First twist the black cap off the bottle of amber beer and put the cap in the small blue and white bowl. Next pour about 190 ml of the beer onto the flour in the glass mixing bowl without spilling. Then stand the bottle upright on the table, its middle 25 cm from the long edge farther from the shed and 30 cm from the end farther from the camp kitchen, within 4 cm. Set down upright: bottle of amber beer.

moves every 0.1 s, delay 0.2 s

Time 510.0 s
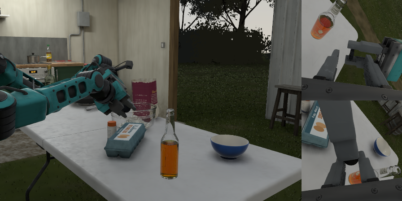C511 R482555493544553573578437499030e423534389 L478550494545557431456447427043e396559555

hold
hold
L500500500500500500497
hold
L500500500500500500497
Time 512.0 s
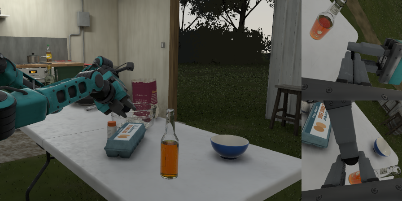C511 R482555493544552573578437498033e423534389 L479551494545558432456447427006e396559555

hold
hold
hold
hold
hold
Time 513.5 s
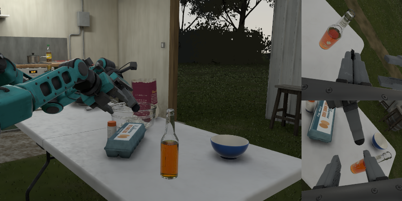C511 R472546477547555569580440493049e421531369 L491551500559554440458458420006e399560553

R474489457497514507500 L552502527508485484500
R475490459497513507500 L552503526507486485500
R477491461497512507500 L552503525507486487500
R481492468498511506500 L552503524507486488500
R486495477498508504500 L553503523507486489500
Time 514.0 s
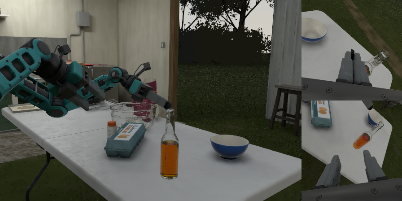C511 R459540456555563555582448477049e417527356 L516553513583541462469478407006e405561546

R492497487499504503500 L551505521506486490500
R497499494 L546505518506487492500
L540505515505489494500
L533504511503491496500
L526503508502493497500
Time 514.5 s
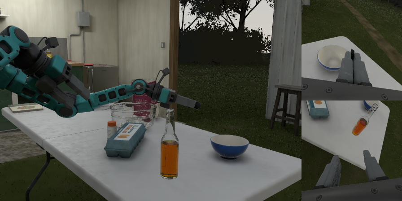C511 R452537445557568547582453468049e414524350 L544555525596527489490494401006e420557532

L521502506502495498500
L516502504502496499500
L512502503501497499500
L508502503501497499500
L505500503
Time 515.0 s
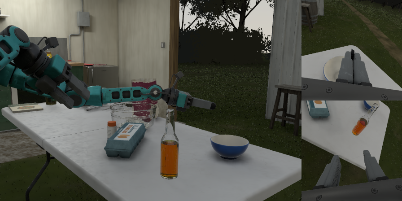C511 R452537445556568547583453468049e414524350 L558557529598522502502499400006e432541519

L503500502500499500500
hold
hold
hold
L500499499491498500500
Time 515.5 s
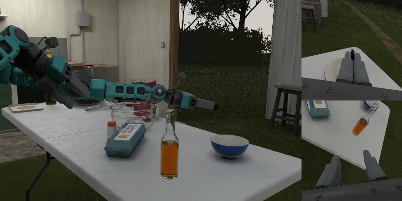C511 R452537445556568547583453468049e414524350 L560557531598521505505500400006e434536516

L500500499482496499500
L500500500474494498500
L500501501467493498500
L500500500461492498500e499500500
L500500500458491498500e498502500
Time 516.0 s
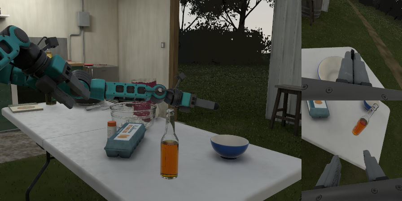C511 R452537445556568547583453468049e414524350 L560557530598521505512469406006e435535515

L500500501457490498500
L500500500457491498500e499500498
L500500499459491498500e498505500
L500502500463492498500
L500498500470493498500
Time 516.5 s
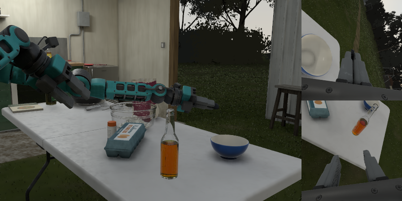C511 R452537445556568547583453468049e414524350 L560557530598521505521415452006e435534515

Re501501501 L499499500478495499500e500500499
R500501500 L500500500488497499500
hold
hold
hold
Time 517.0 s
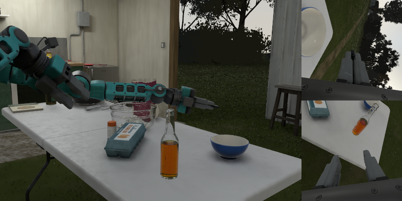C511 R452538445556568547583453468049e414525350 L560558530597522505522402501006e435535515

hold
hold
R500501500 L500501500
R500507500e501507501 L500507500e500509501
R500515500e501515501 L500514500e499518501
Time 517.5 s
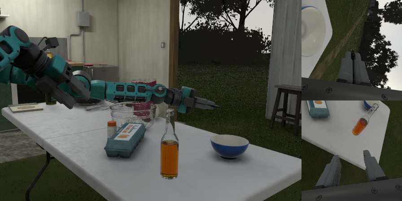C511 R452537445556568547583453468049e414525350 L560557530598521505521402501006e435535515

R500521500e500520501 L500522501e500520500
R500525500e500523500 L500525500e501519499
R500525500e500523500 L500525499e500521499
R500522500e500522500 L501522500e500521500
R500521500e500522501 L501521500e500521500
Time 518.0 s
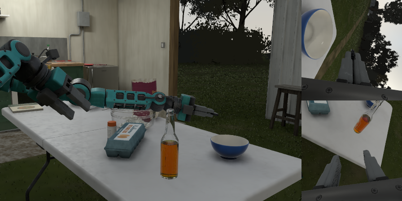C511 R452548445556568547583453468049e414536350 L560568530598521505521402501006e435546515

R500521500e500522501 L500521500e500522500
R500522500e500522500 L501523500e500522500
R500523500e500522500 L500523500e500522500
R500522500e500521500 L501521500e500522501
R500517500e501519501 L501517501e500522501
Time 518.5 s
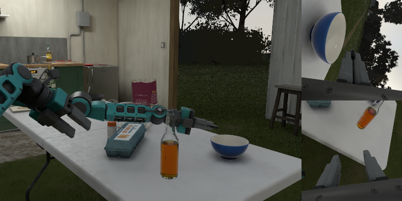C511 R452559445556568547583453468049e414546350 L560579530598521505521402501006e435555515

R500510500e501512501 L500510501e499517501
R500503500e501504501 Le500509501
hold
hold
L500501500500500500512
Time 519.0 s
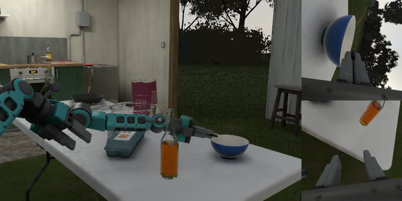C511 R452566445556568547583453468049e414554350 L560586530598521505521402501006e435565515

hold
hold
hold
hold
hold
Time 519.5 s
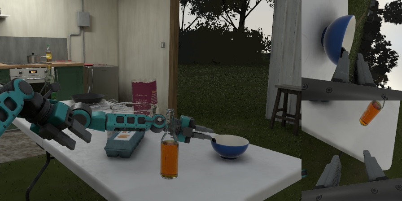C511 R453566445556568547583453468049e414554350 L560586530598521505521402501018e435565515

hold
R500499500 L500499500
R500494500e501494501 L500494500e500493500
R500486500e500486501 L500487500e500485500
R500479500e501479501 L500479500e500481500
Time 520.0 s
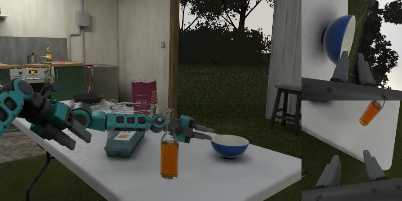C511 R453566445556568547583453468049e414553350 L560586530598521505521402501018e435564515

R500475500e501476501 L500475500e499483501
R500476500e501477501 L500475500e499483501
R500478500e501479501 L499478500e499482501
R500480500e500479501 L499480500e500479500
R500480500e500479500 L500479500e500477500
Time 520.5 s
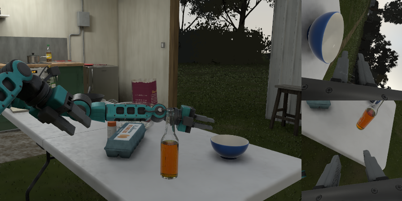C511 R453555445557568547582453468049e414543350 L561575530598521505521402501018e435555515

R500479500e500478500 L500479499e501477499
R500481500e500479500 L500481500e501477499
R500486500e499483499 L500486500e501477499
R500493499 L500493500e501486500
Le500496500
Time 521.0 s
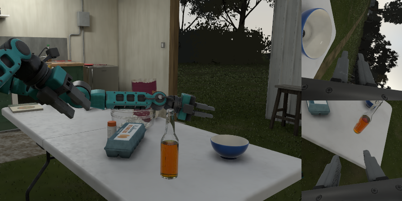C511 R453542445556568547583453468049e414529350 L560562530598521505521402501018e435541515

R500500500
hold
hold
L497499500502502500540
L493500499505503500540
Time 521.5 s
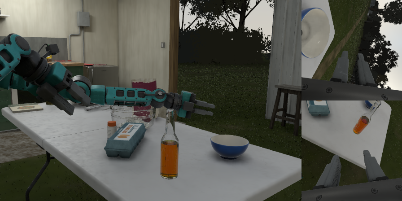C511 R452542445556568547583453468049e414529350 L560561530598521505521402501018e435540515

L485501498509504500540
L479500496513506500540
L470500495519509500540
L463499492524512499540
L459499490527514499540e463525540
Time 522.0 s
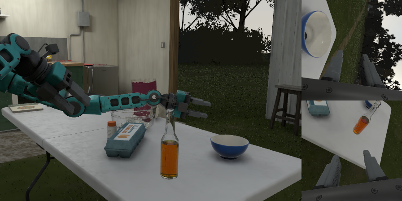C511 R453541445556568547583453468049e414529350 L554562530598521502521403487041e428556519

L458500489528515500534
L459502487527516499500
L461504485527517498500
L463507483526517497500
L465509480525518497500
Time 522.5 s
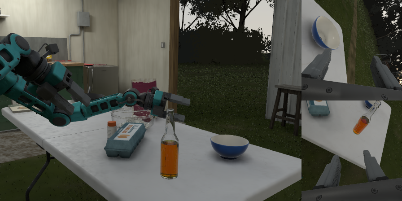C511 R452541445556568547583453468049e414529350 L532562525597523488511422438086e408568540

L469511477525519496500
L472513475524520495500
L475517472522521494500
L477518470521522493500
L479519471520522494500
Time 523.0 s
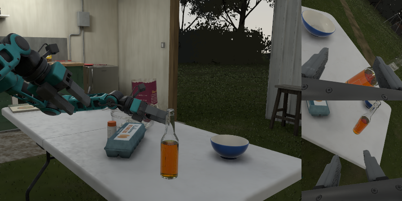C511 R453541445556568547583453468049e414529350 L514568513591527467480460410093e395561557

L481518473518520495500
L485514479514515495500
L490510485510511497500
L495505492505506499500
L498501497502502499500
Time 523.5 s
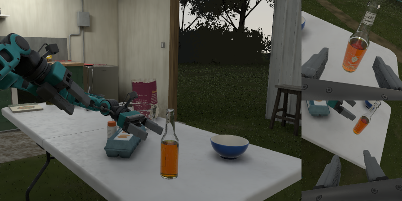C511 R452541445556568547583453468049e414529350 L502578498577533445443497418093e397548563

hold
hold
L504502497
L509505494
L516509489
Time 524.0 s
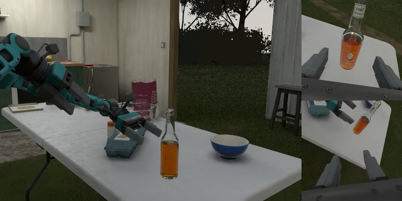C511 R452541445556568547583453468049e414529350 L501579496575534444440501420093e397548563

L521512485
L524515482
L526515481500500500500
L525515482
L523513484
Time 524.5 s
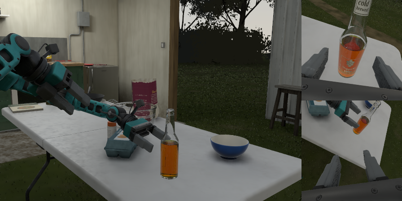C511 R452541445556568547583453468049e414529350 L510584490575534444440500420093e405554555

L517510489
L511506493
L505503497
hold
hold
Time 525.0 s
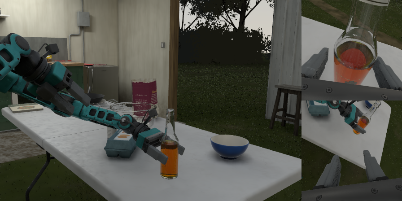C511 R452541445556568547583453468049e414529350 L521591482575534444440500420093e413561542

hold
hold
L500500500500500500460
L500500500500500500460
L500500500500500500460
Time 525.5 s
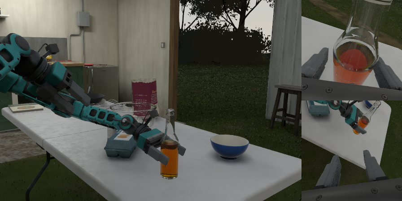C511 R453541445556568547583453468049e414529350 L521591482575534444440500420093e413561542

L500500500500500500460
L500500500500500500460
L500500500500500500460
L500500500500500500460
L500500500500500500490
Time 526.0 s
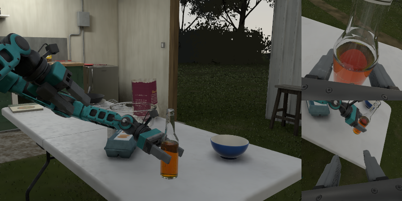C511 R453541445556568547583453468049e414529350 L521591482575534444440500420064e413561542

L500500500500500500490
L500500500500500500490
hold
hold
hold
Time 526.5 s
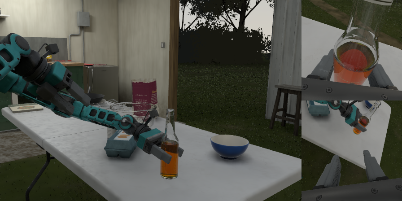C511 R452541445556568547583453468049e414529350 L521591482575534444440500420064e413561542

hold
L500497500
L500493500
L500485500
L500478500
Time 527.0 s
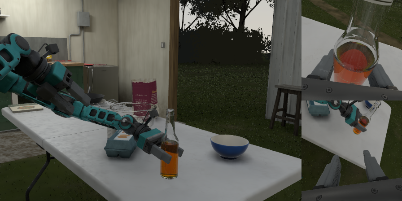C511 R453541445556568547583453468049e414529350 L521591482575535444440500420064e413560542

L500476500
L500478500
L500483500
L500489500
L500494500
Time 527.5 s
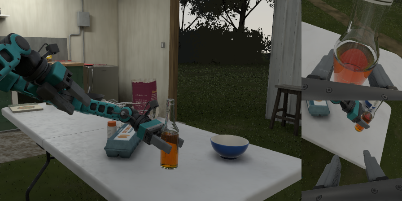C511 R453541445556568547583453468049e414529350 L521581482575535444440500420064e414555545

hold
hold
L499495508498497500500
L498490518496494501500
L496484531493490501500
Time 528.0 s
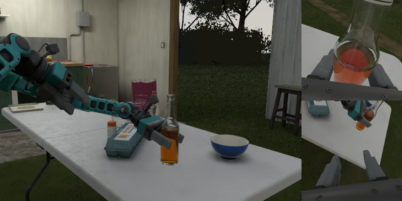C511 R453541445556568547583453468049e414529350 L521578482575534444440500420064e414554547

L494480541490486501500
L493478548489484502500
L493477551488483502500
L493478553487482502500
L493480555487481502500
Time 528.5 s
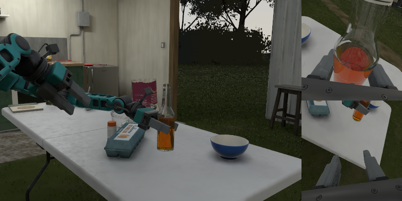C511 R453541445556568547583453468049e414529350 L519569503586529458461484409064e403554557

L493483556487481502500
L492486557487481502500e481504508
L492489558487480502500e483504506
L491491558486480502500e485505504
L491495558486480503500e487506502
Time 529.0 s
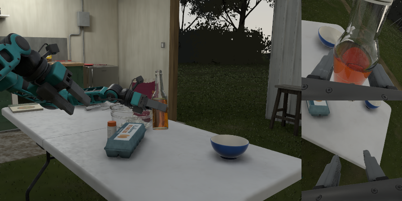C511 R453541445556568547583453468049e414529350 L515560534596525485496461408064e391557562

L491499559487480503500e491506500
L490502559487480503500e493507499
L489505558486480502500e495507498
L489508558486480502500e499506497
L490510557486480503500e502504496
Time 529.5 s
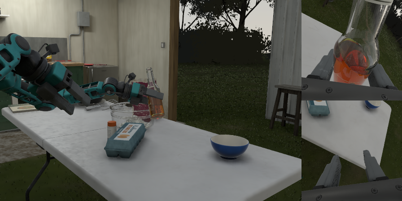C511 R453542445556568547583453468049e414529350 L510558562595528511526442423064e386559563

L490511554487481503500e505502496
L490510548489483502500e506500497
L492508536491488502500
L495505523494492501500
L497502511
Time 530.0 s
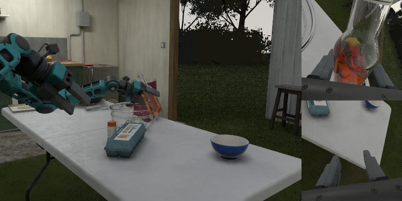C511 R453541445556568547583453468049e414529350 L504563595584539537553427456064e388560561

hold
L500498499500500500500
L500498499
L500499499
L501502497497500498500
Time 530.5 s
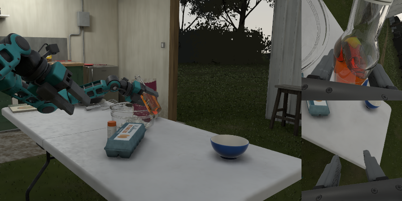C511 R453541445556568547583453468049e414529350 L503564599582541540555426461064e389560561

L503506494493500496500
L505510491488500493500
L507512489484500490500
L506511490482500488500
L505508491482500487500
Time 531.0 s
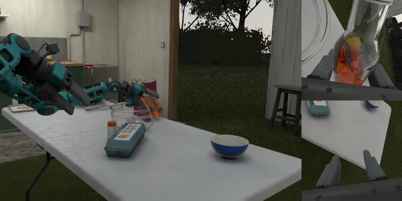C511 R453541445556568547583453468049e414529350 L505567597585540536551419470064e389563559

L504502493483499489500
L503498495485500490500
L502494497489500492500
L500496499492500495500
L500495499494500496500
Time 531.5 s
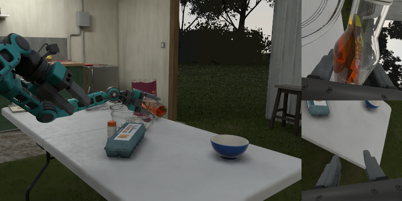C511 R453541445556568547583453468049e414529350 L508571592592530524531405499064e389569554

L499497499496500498500
L500498499498500499500
L500498500
L500498500500500499500
L499498500499500499500
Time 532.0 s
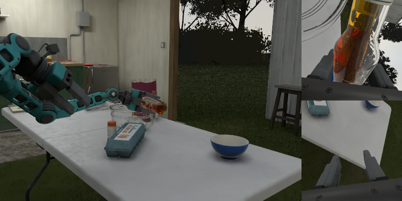C511 R453541445556568547583453468049e414529350 L508570592594527521525404509064e389569553

hold
L500498499499500499500
hold
L500498500499500499500
hold
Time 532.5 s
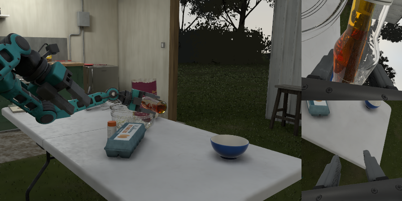C511 R453541445556568547583453468049e414529350 L508569592594526521524403511064e389570553

L499498500499500499500
hold
L500499499499500500500
L500499500499500500500
L500498500499500499500
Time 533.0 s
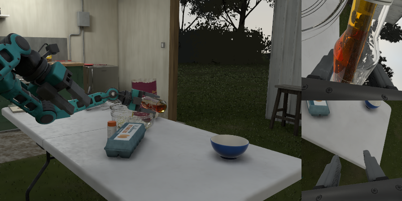C511 R453541445556568547583453468049e414529350 L508569592595525521522403513064e389570553

L499498500499500499500
L499498500499500499500
L500498500499500499500
hold
L500499499499500499500
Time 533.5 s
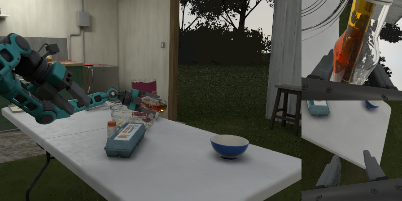C511 R453541445556568547583453468049e414529350 L508569592595524520521403515064e389570553

L499498499
L499498500499500500500
L500498500499500500500
L500498500499500499500
L500498500499500499500
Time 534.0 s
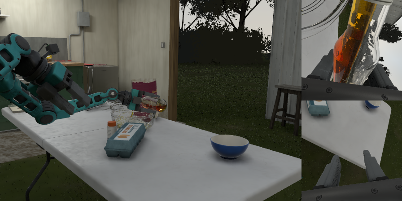C511 R453541445556568547583453468049e414529350 L508568592595523520520403516064e389570553

L499499500499500499500
hold
L500499500499500499500
L500498500
L500498500499500500500
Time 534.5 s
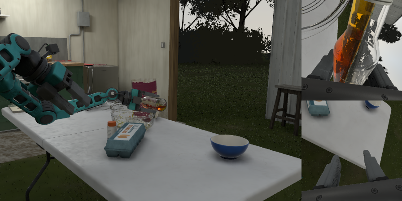C511 R453541445556568547583453468049e414529350 L508568592596522519519403518064e389570553

L500498500499500500500
L499498500499500499500
hold
L500499500499500499500
L500499500
